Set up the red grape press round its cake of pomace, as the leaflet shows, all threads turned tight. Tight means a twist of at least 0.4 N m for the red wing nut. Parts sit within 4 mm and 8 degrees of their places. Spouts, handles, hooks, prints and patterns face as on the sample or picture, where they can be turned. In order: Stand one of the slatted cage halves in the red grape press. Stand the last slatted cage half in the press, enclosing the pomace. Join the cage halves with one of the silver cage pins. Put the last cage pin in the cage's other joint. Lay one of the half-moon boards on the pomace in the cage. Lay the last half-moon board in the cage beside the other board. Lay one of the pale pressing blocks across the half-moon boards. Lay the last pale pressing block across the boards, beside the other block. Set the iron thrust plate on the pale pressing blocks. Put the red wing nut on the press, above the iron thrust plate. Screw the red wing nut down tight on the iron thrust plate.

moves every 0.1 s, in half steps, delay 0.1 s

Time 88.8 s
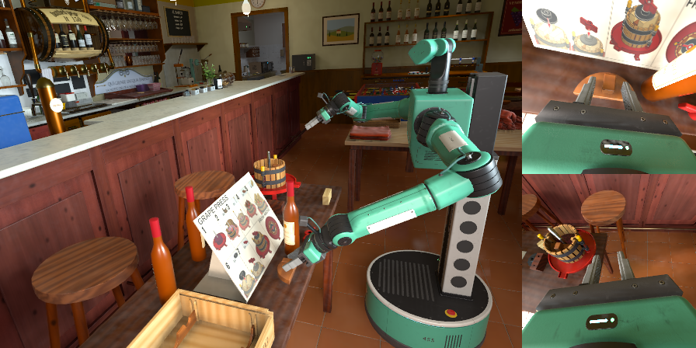C520 R551591678419558506508500600032e642590749 L512654473429566525533500594049e634576452

L502496501500500500460
L502496501500500500460
L501496502500500500474
hold
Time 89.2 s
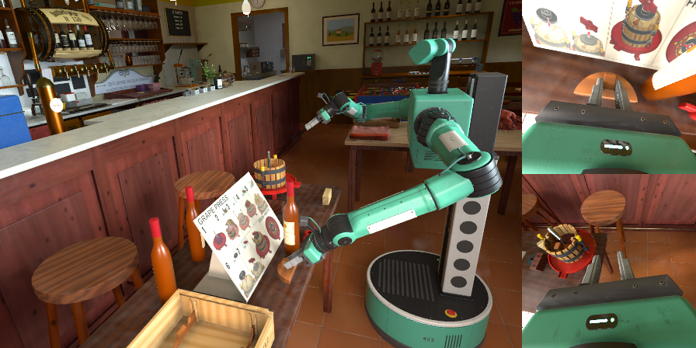C520 R551591678419558506508500600032e642590749 L512654473429566525533500594021e634576452

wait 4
L504498499
hold
hold
hold
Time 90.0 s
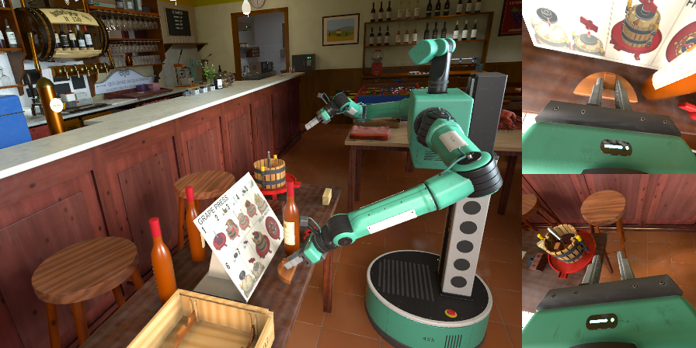C520 R551591678419558506508500600032e642590749 L512654473429566525533500594021e635576452

L517478498
L535456493
L552434489
L560420491e581504492
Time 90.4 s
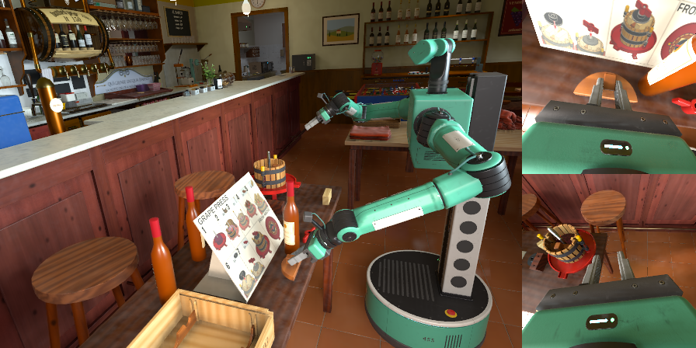C520 R550591678419558506508500600032e642590749 L516648471429566524533500595021e640576451

L565412498e586504495
L563408506e583500499
L558410523e568492501
L552410538502502501500e553492503
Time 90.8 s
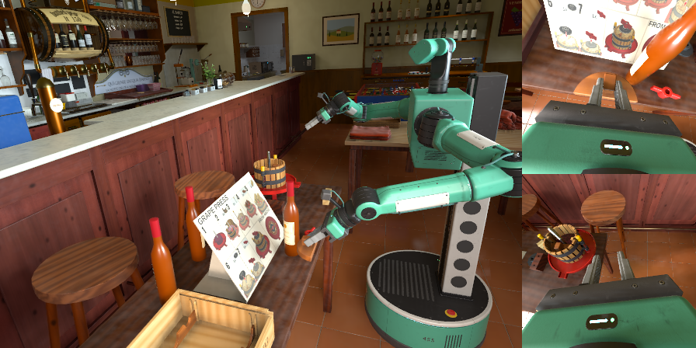C520 R551591678419558506508500600032e642590749 L529630471429566524532500595021e657576450

L541416558e534488503
L529420572e520486501
L520430584e500490500
L509434591e484492498
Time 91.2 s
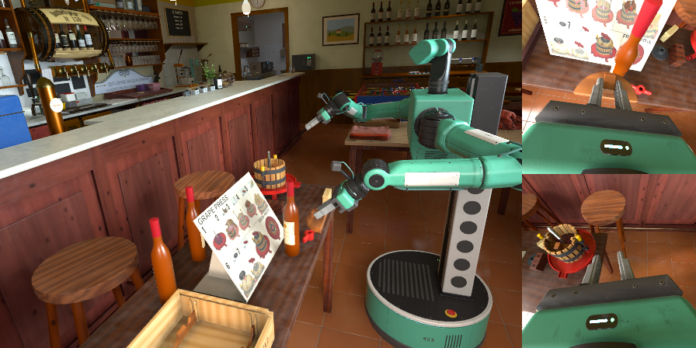C520 R551591678419558506508500600032e642591749 L537614483429566525533500594021e667574450

L502442596e468494496
L495446598e449494497
L490450601e435496497
L488452602e424494499
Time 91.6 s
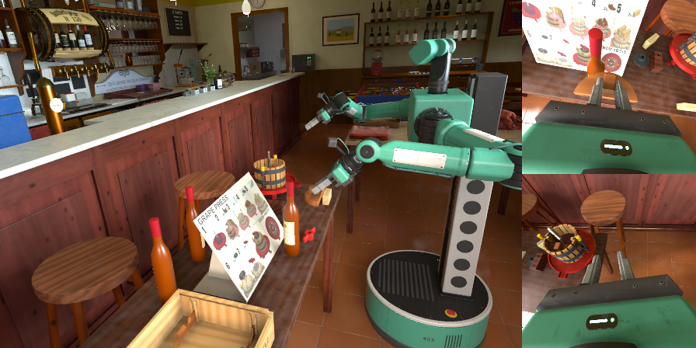C520 R550591678419558506508500600032e642591749 L537602503429566525533500594021e661573449

L486458604e415496503
L482460603500502500500e405496506
L479460604e396496512
L480464602
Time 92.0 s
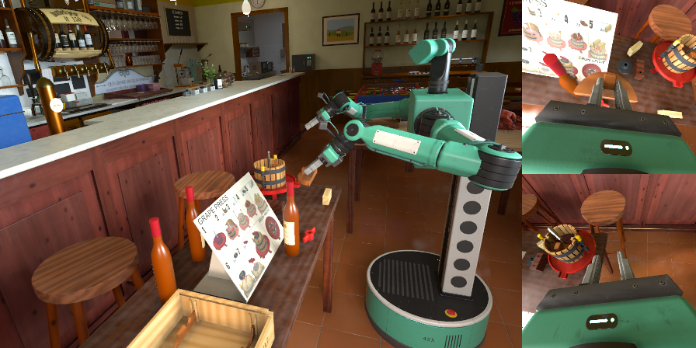C520 R550591678419558506508500600032e642590749 L533594524429566525533500594021e644572450

L478466602
L475466603
L473468605
L471470602
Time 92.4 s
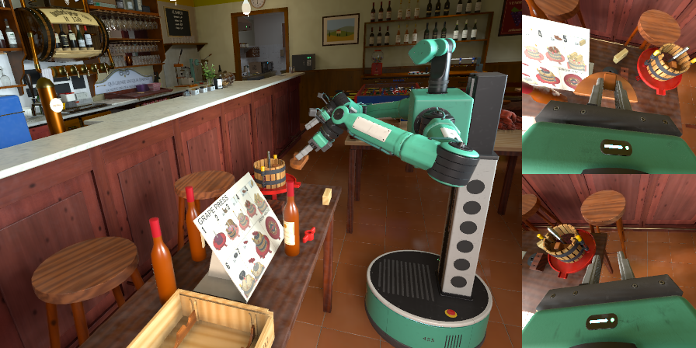C520 R551591678419558506508500600032e642590749 L528587545429566525533500594021e621570455

L471472602
L471474602
L469476604e398478573
L467476603
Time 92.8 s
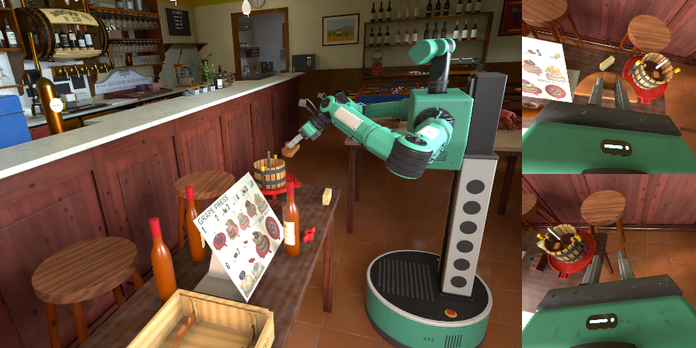C520 R550591678419558506508500600032e642590749 L521582566429566525533500594021e598568468

L467476603
L467482603
L465486603
L464488600
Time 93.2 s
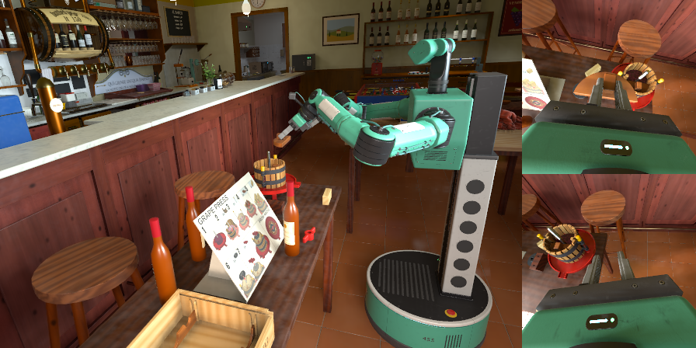C520 R551591678419558506508500600032e642590749 L513578588429566525533500594021e579563485

L461490602e441484592
L459494601
L458500599
L458510599500502500500
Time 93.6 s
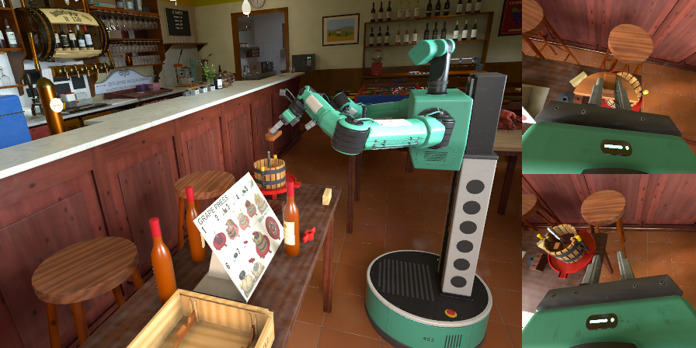C520 R551591678419558506508500600032e642591749 L503577612429566525533500594021e564560510

L457524592
L457538586
L464560569
L469580554
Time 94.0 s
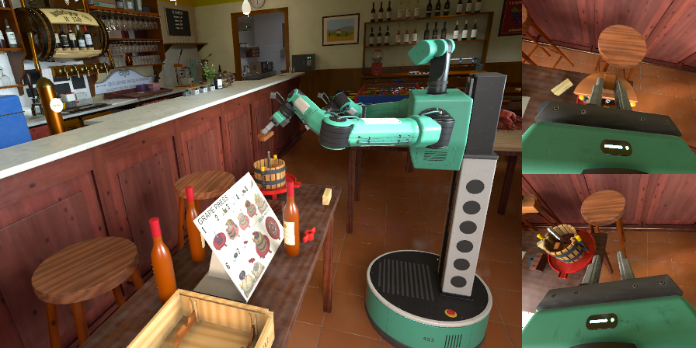C520 R551591678419558506508500600032e642591749 L495583628430566525534500594021e559562524

L478596529501500502500e490546530
L488598515e494542517
L497582503
L502562501
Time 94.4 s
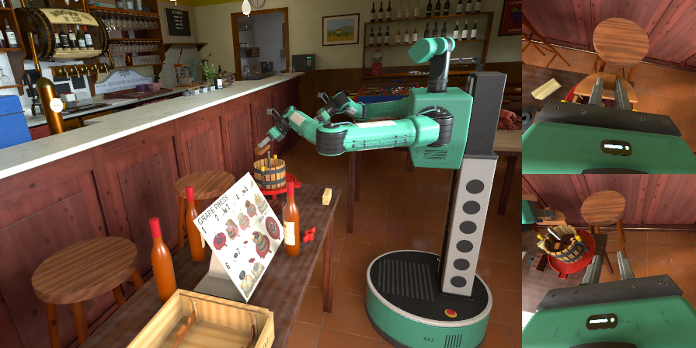C520 R551592678419558506508500600032e642591749 L491606635429566526534500594021e557572532

L501528498
hold
L502496499
hold
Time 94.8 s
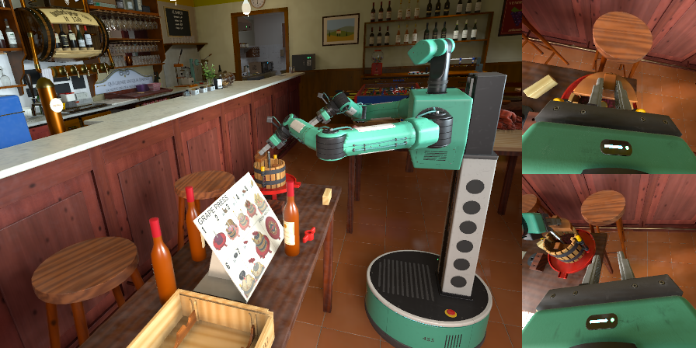C520 R551591678419558506508500600032e642590749 L491609635429566526534500594021e557574531

hold
hold
L501498498
L501498496
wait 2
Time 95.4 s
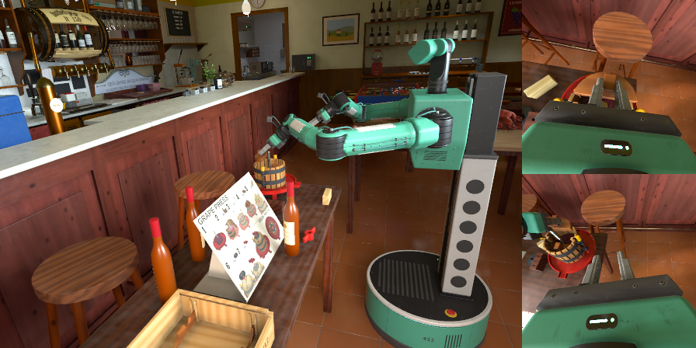C520 R551591678419558506508500600032e642590749 L491609635429566526534500594021e557574531

hold
L505504495
L509510490
L509520488
L509526490
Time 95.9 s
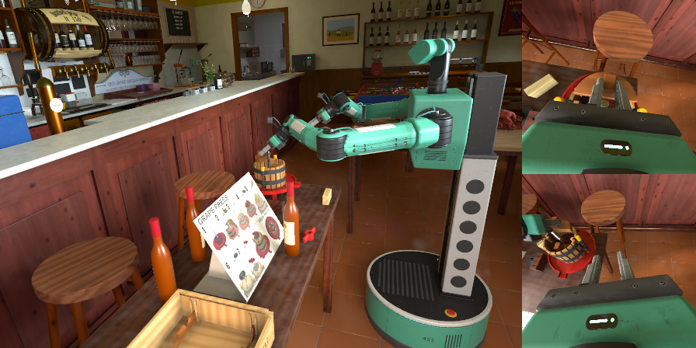C520 R551591678419558506508500600032e642590749 L492611634429566526534500594021e557575530

L505534495
L502534499
L502534501499500502500
L502534499
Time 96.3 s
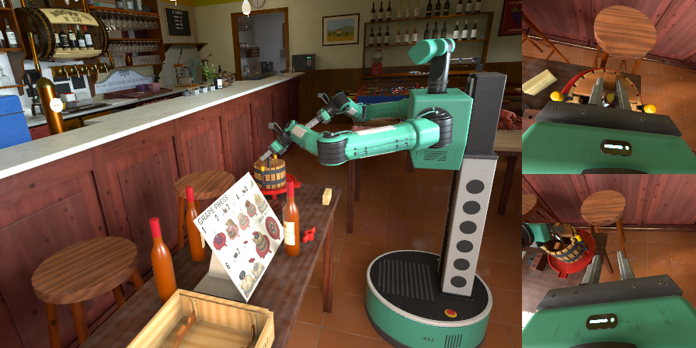C520 R551591678419558506508500600032e642590749 L492617633429566526534500594021e558578529

L502530499
L502526499
L502522499
L502514499
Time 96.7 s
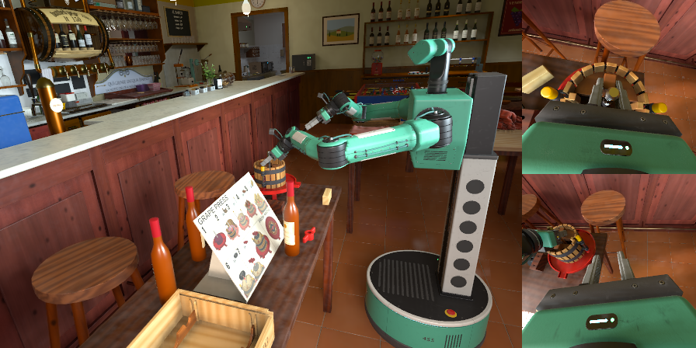C520 R551591678419558506508500600032e642590749 L493624633429565526534500594021e558582529

L502506501
L502500501500500500512
hold
hold
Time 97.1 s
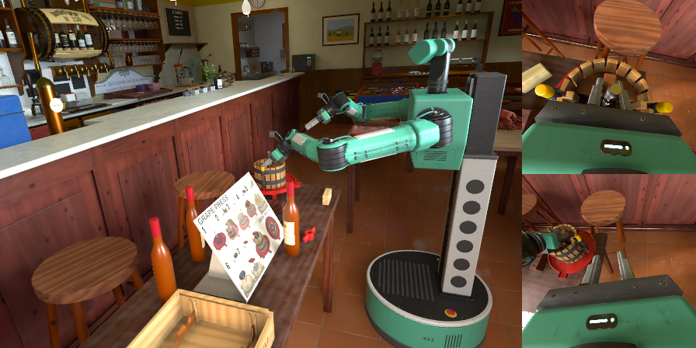C520 R551591678419558506508500600032e642590749 L493626633429565526534500594033e558583529

hold
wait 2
L505472497e498482501
L505444497e496466499
L493418494
